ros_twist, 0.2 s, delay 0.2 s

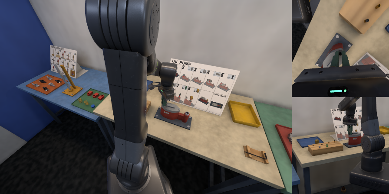R 337 -246 971, 0 0 -100, 100 6 0, 9. Camera -90 -21 1477, 70 -18 -69, -25 -97 0

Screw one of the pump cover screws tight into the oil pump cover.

twist: {linear: {x: 0.000, y: 0.000, z: 0.000}, angular: {x: -0.04, y: 0.01, z: -2.07}}
gripper: {position: 0.000}
